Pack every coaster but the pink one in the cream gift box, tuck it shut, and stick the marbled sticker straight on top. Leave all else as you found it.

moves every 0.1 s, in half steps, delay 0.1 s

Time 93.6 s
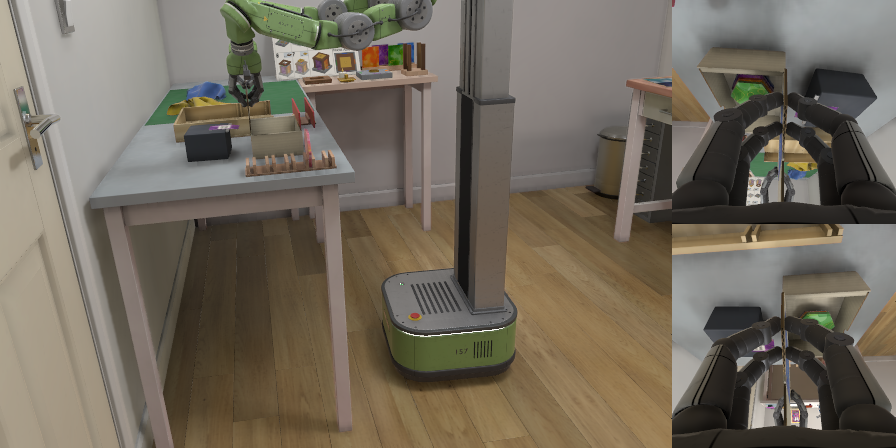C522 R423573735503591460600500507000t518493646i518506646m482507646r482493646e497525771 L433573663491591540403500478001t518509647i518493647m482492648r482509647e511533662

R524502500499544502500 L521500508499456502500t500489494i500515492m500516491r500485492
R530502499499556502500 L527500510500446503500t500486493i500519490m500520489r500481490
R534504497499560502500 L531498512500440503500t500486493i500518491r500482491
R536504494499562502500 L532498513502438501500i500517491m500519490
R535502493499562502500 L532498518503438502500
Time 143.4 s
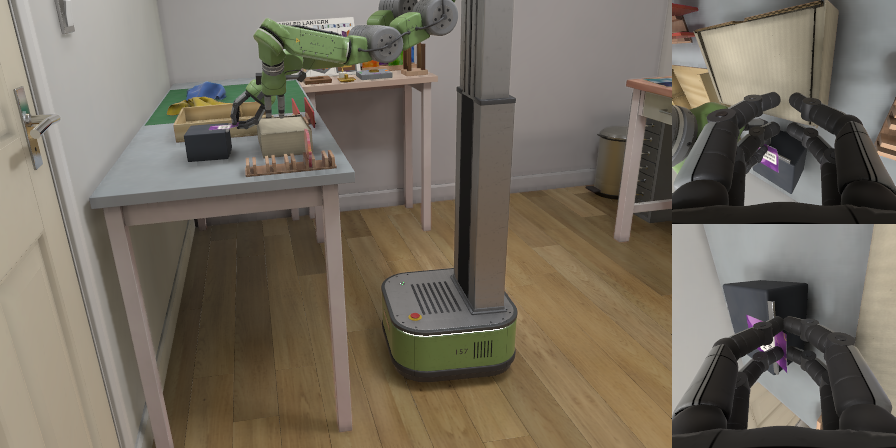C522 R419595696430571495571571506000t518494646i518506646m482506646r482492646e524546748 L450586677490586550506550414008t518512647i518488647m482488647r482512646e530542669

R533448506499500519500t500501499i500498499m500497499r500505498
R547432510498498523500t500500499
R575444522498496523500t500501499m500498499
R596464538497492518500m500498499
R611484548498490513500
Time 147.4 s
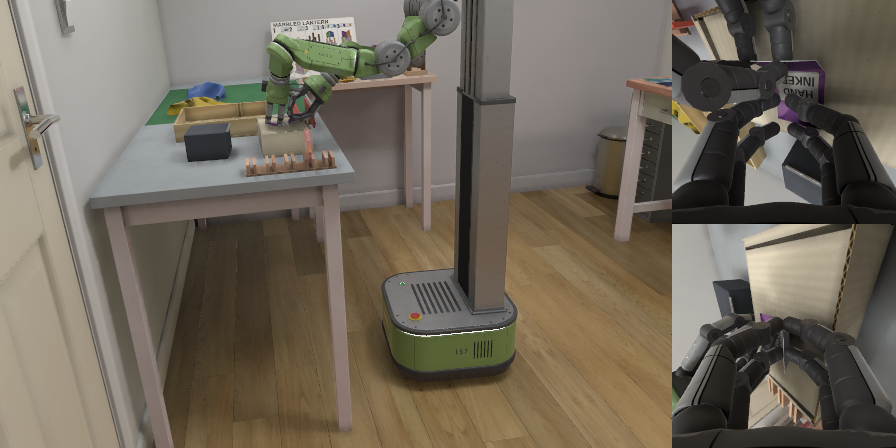C522 R460595710425564485563577512000t518493646i518506646m482507646r482493646e560561776 L446596704477584548498549413004t518508645i518488647m482488647r482512647e537553680

Lt501513505
Lt501514505
Lt501514505
R502496501 Lt501515505
hold
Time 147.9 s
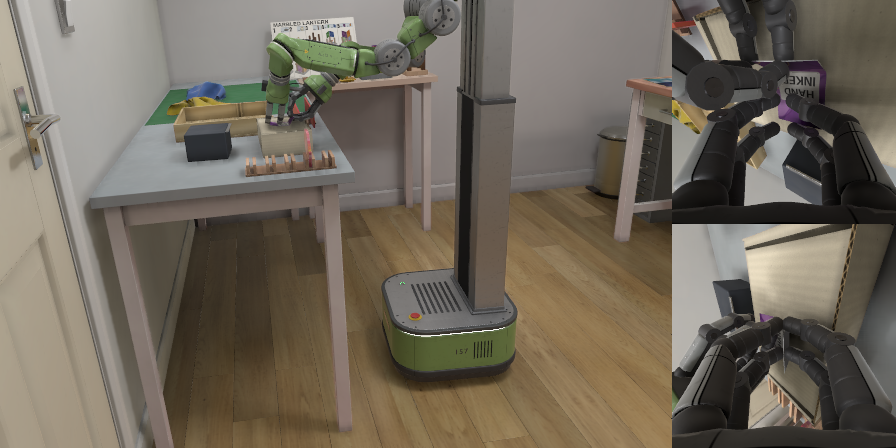C522 R460595710425564485563577512000t518493646i518506646m482507646r482493646e560561776 L446596705477584548498549413004t518509646i518488647m482488647r482512647e537553680

Lt501516505
Lt501517505
Rt500501500i500498499m500497499r500503499 L506512499499500494500
R502496501t500497500i500503500m500502499r500498499 L506514499499500487500t502518505
R502494501t500493501i500508501m500507500r500493500 L506514499501502481500
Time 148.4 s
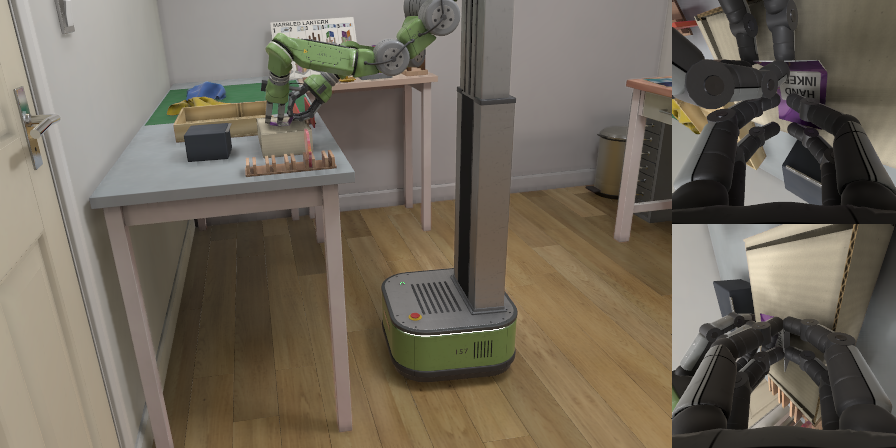C522 R460595710425564485563577512000t518492646i518507646m482508646r482493646e560561776 L446596705480585549500549413005t518510646i518488647m482488647r482512647e535552680

R502494501t500492501i500509501m500508500r500491501 L507516500501502478500t502518505
R504494501m500506500 L508516499501500478500
R509494501m500505500 L513516499500500480500
R510494503r500498500 L513516499501500486500t501517504
R510496503
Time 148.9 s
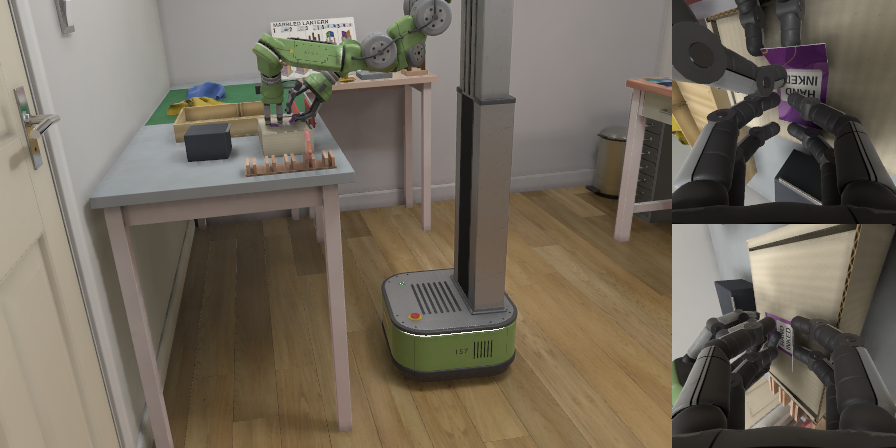C522 R461594710425564485563577512015t518484647i518515647m482519647r482484647e560560776 L446597705494586550507550414007t519511646i518488647m482488647r482512646e527547679

R510496503m500499499 Lt500517504
R512494501m500497499
R513494502m500496499 L510514500500502497500t499516505r500501500
R513494502m500495498
R513496502m500494498 Lr500501501
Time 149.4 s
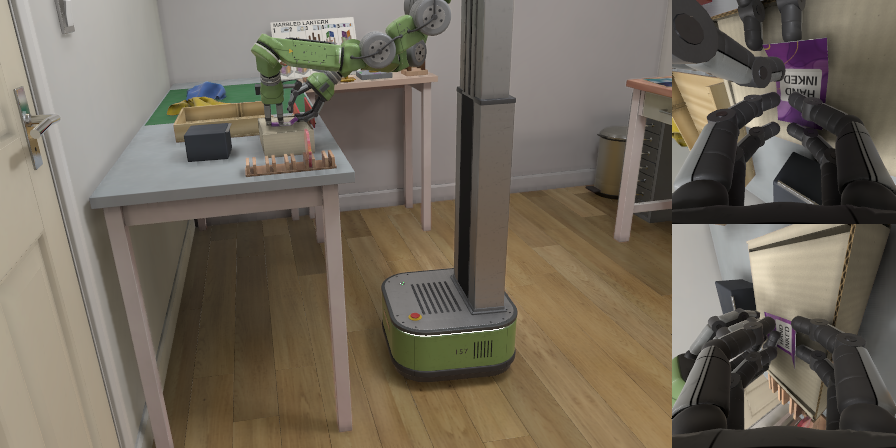C522 R463594711424564485563577512015t518484647i518516647m482520648r482484647e561560777 L446597705495586550507550414007t519511645i518488647m482488647r482511646e527546679

R515496503m500494497
R513498502m500499500 Lt499515505
R510498503 Lr500501501
R509500501 Lt498514505
R504500501
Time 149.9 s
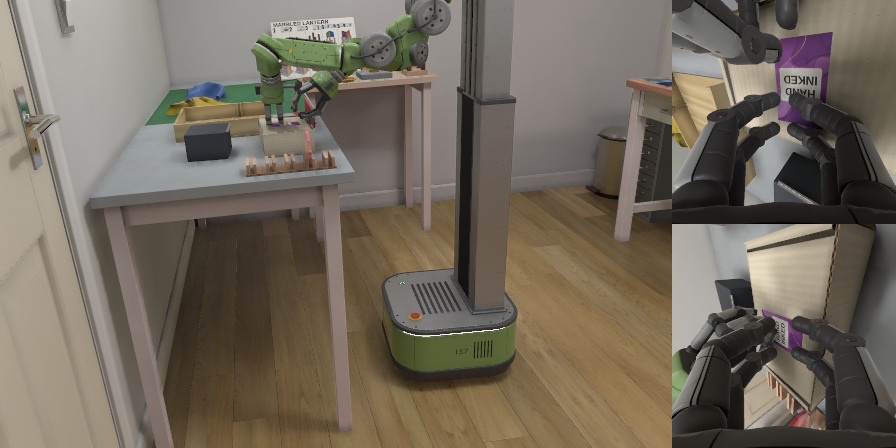C522 R466593711425564485563577512015t518484647i518516647m482516647r482484647e563560779 L446597705495586550507550414007t519512646i518488647m482488647r482511646e526546679

L507514500
hold
Lt499514505r500502501
hold
Lt499513505
R499500502
Lr500503500
R500500500 Lt499513504
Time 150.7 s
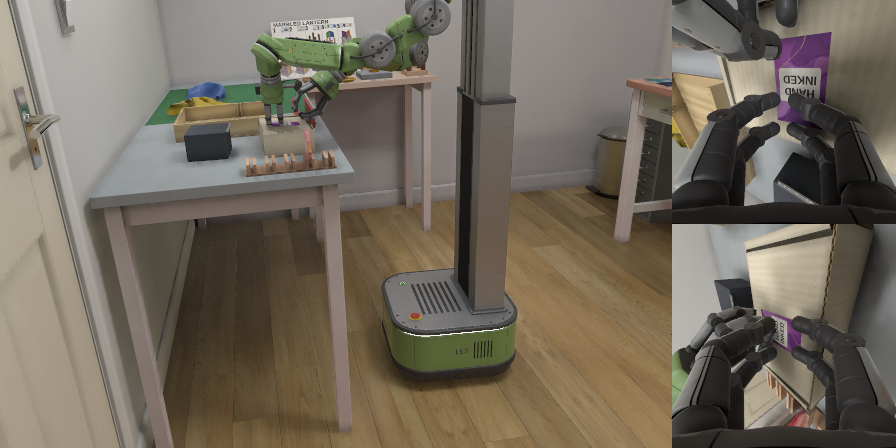C522 R466593711425564485563577512015t518484647i518516647m482516647r482484647e563560779 L446597705495586550507550414007t518511646i518488647m482488647r482511647e526546679

hold
hold
R541502505501500506500 L503512500500498503500r500504501
R577504506499502512500 L498510499500498507500
R575518505497502518500 L492510497498498513500
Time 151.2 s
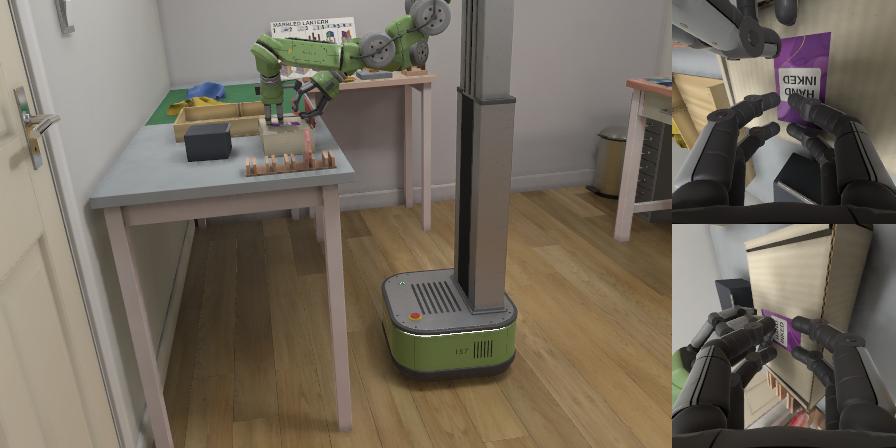C522 R471594712423562485561578512015t518484647i518516647m482516647r482484647e566561784 L446597704494586550507550414006t518511646i518488647m482488647r482511646e527547679

R550534499495502521500 L485508497497498518500
R523548492495500516500 L484510495499498519500r500504501
R505552486497498510500 L482510494499500519500
R493542490 L485512494498500513500
R489528492500500503500 L491512496499500509500r500502501
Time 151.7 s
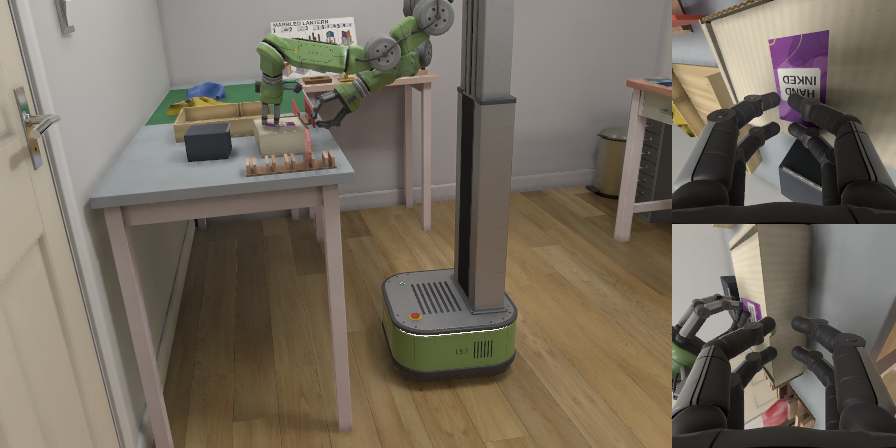C522 R480603710415550484550586509015t518484647i518516647m482516647r482484647e568563788 L442596704481585549500550413006t518511646i518488647m482488647r482513647e530550679

R491514496 L497512498
Lr500498500
Lr500497499
hold
hold
Lt499515505
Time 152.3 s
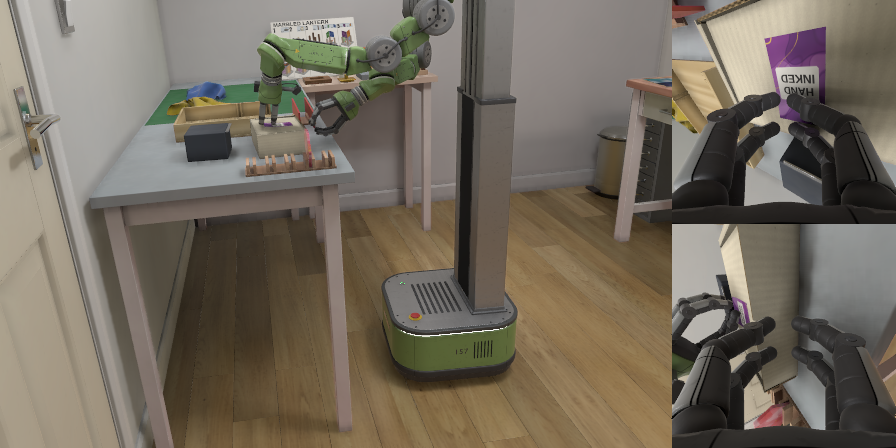C522 R478605709415550484549587509015t518484647i518516647m482516647r482484647e567564786 L441596704479585549499549413005t518510645i518488647m482488647r482512647e530550679

hold
R498502499
hold
Lt499516505
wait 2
R491500499500496500500 L503502500499496502500
R484502498500492500500 L503490500499492504500
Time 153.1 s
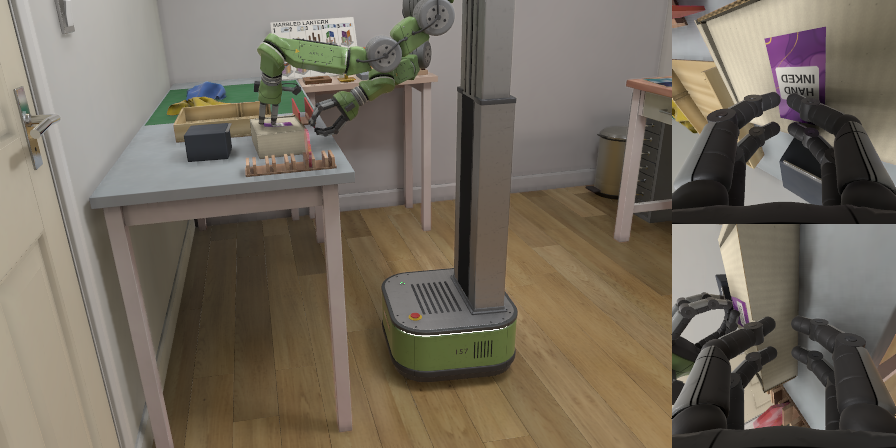C522 R478606709415550484549587510015t518484647i518516647m482516647r482484647e567564786 L441596704479585549499549413006t518510646i518488647m482488647r482512647e531550679

R478502496 L492486497499492509500
R475500497 L480486493497496510500t500511503
R478498496 L474496491499500509500t500506502
R484498498 L474508491t501502501
R491500499 L485518494500500503500t501499500
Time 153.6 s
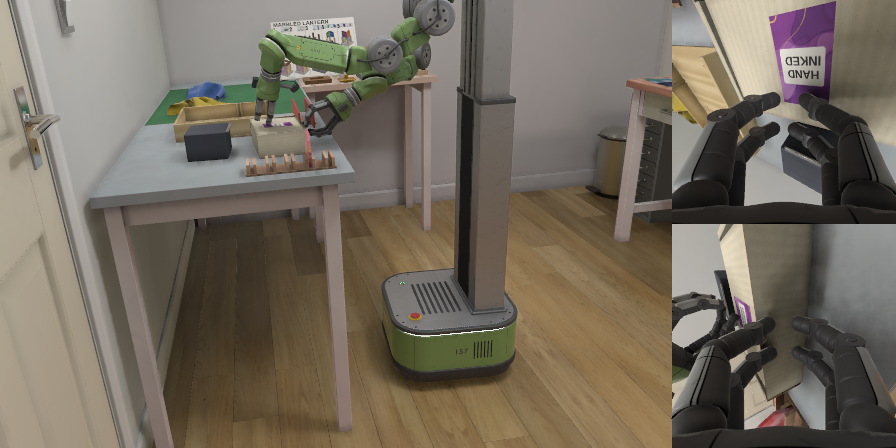C522 R472606708415550481549587511015t518484647i518516647m482516647r482484647e566564784 L436593703472584547499549413016t518521649i518488647m482488647r482512647e530550679

L496524499t501500500
R497500500 L502524501t500501500
L505522504t500503501
Rt500498500 L511518505
L517514507500500500500
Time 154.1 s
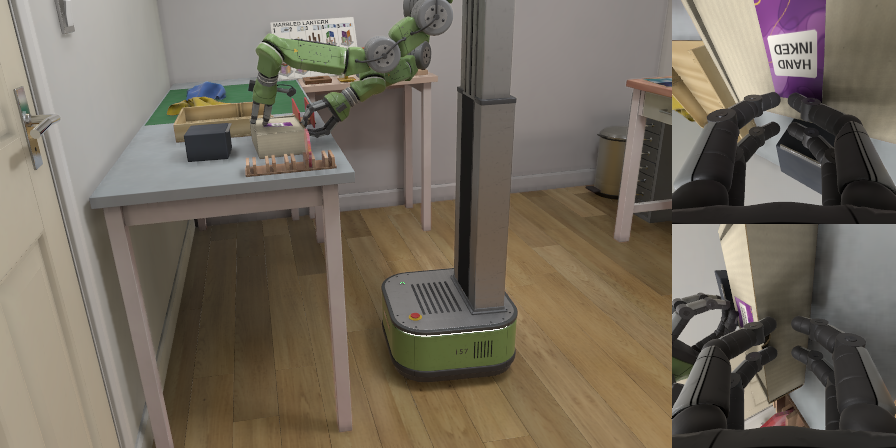C522 R471606708415550482548587511014t518485646i518516647m482516647r482484646e566564784 L435595701471583547499548413006t518510645i518488647m482488647r482512647e530550679

L527514510499500502500
Rt500497501 L535512510t501508504
L537510510499500502500t501509504
Rt500497502 L537510510500500500500t501510504
L536512509501500496500t501510504
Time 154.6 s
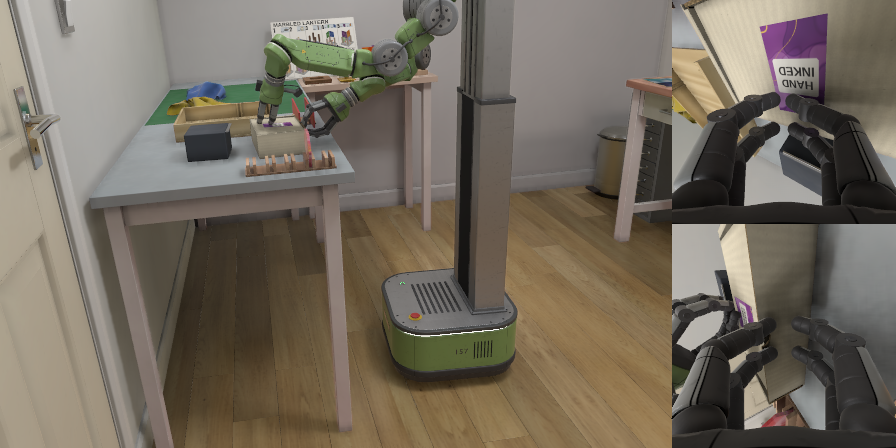C522 R471606708415550481548587511014t518485646i518516647m482516647r482485646e566564784 L441596703469583546498548412004t518509645i518488647m482488647r482512647e537553680

Rt500496502r500499501 L534512507501500491500t501511504
L531512508503500485500
L531514508502502480500t502511504
L530514507502502480500t502511504
L530514507502500480500
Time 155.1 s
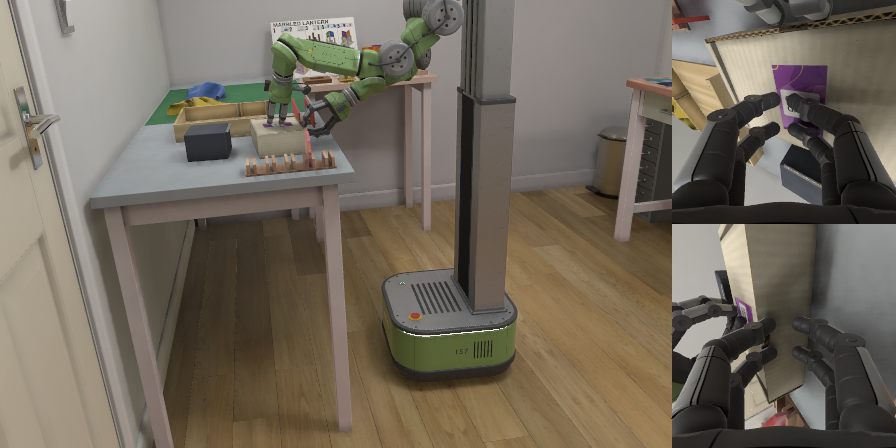C522 R471606708415550481549587511014t518485646i518516647m482516647r482484647e566564784 L448596705478585548503549413005t518510646i518488647m482488647r482512647e538553680

Rt500495502 L528512506503500482500t501512504
Rr500499500 L526512504502500487500
L519512504500500493500
hold
Rt501495501
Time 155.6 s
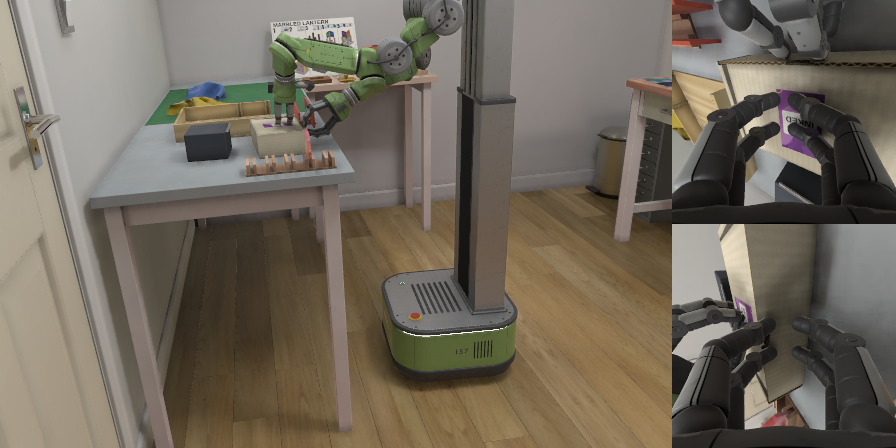C522 R471606708415550482549587511015t518485647i518516647m482516647r482484647e566564784 L453597706486586549508550414006t519511646i518488647m482488647r482512647e538552680

hold
R499498502t501492501i500503500m500502500r500498500 L506506499t500514503i500497500m500497500r500502500
R509492509t500486501i500508500m500508500r500491500 L505488494t500521502i500492500m500492500r500508500
R517480517t500483501i500509500m500509500r500490500 L503466482t500524502i500490500m500490500r500509500
R518466533t500486500r500493500 L493444458t500521501
R515454548t500498500 L485430435t500503499r500504500
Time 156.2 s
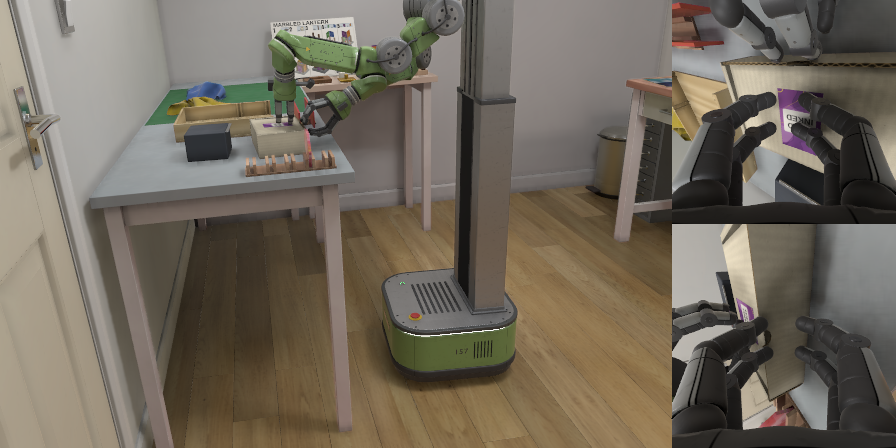C522 R473603711415550481549587511036t519470647i518523647m482523647r482476647e569563788 L453592704487586549509550414034t519531648i518481647m482481647r482519647e537549679

R506446554t500505500 L479428420500502497500t500491499
R499448553t500507500 L478438418t500488499
R496460544500500500500 L479452430t500491499
R496472529 L485468452
R499486514 L493482475
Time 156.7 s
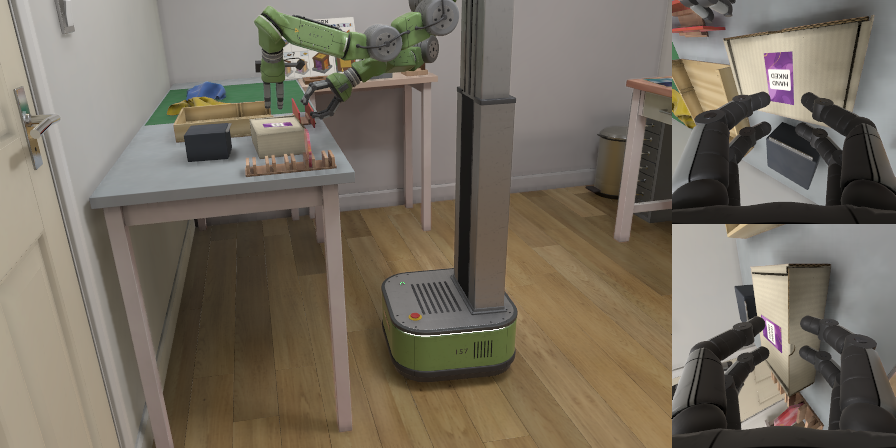C522 R474592723416550481549586511034t519474647i518525647m482525647r482475647e576559795 L447577685488586549509550414029t519523647i518478647m482478647r482522647e528539671

hold
hold
hold
hold
hold
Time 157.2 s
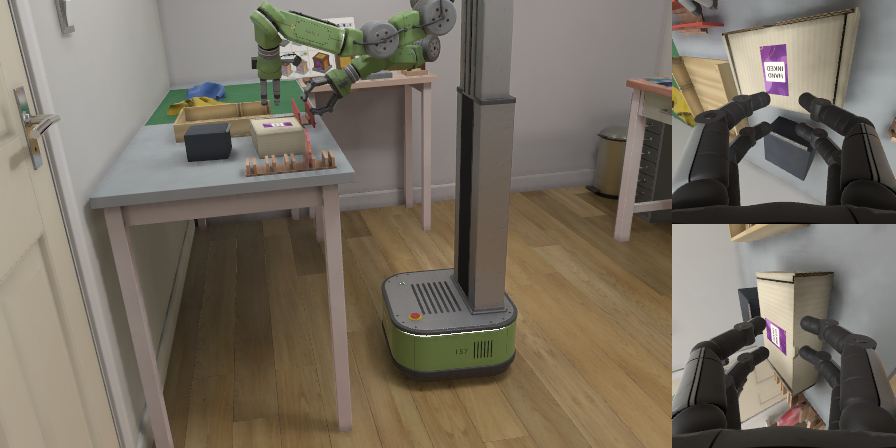C522 R474591724416550481549586511034t519474647i518525647m482525647r482475647e576559795 L447576683488586549509550414028t519522646i518478647m482478647r482522647e527539671

R502498501
R503498502
hold
hold
hold
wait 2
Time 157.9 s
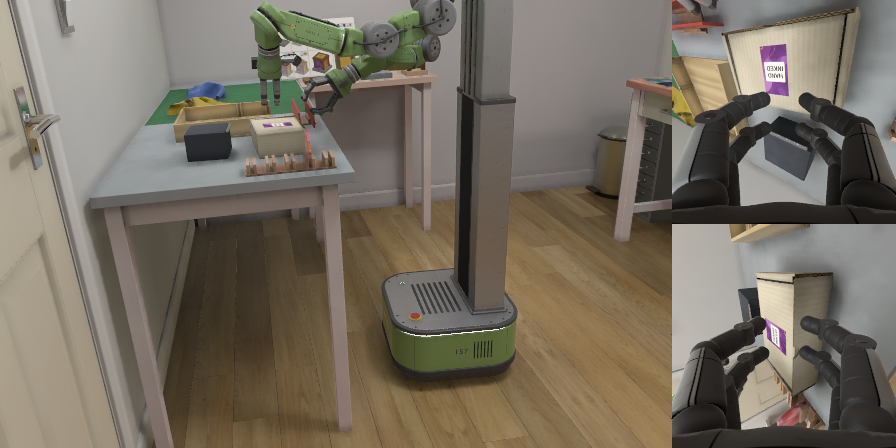C522 R474590724416550481549586511034t519474647i518525647m482525647r482475647e576559795 L447576683488587549509550414028t519522646i518478647m482478647r482522647e527539671

hold
hold
hold
hold
hold
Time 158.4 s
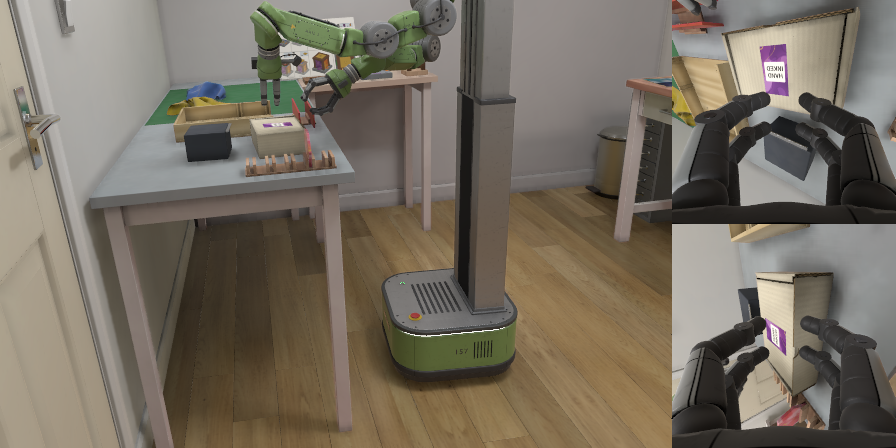C522 R474590724416550481549586511034t519474647i518525647m482525647r482475647e576559795 L447576683488586549509550414028t519522646i518478647m482478647r482522647e527539671

done
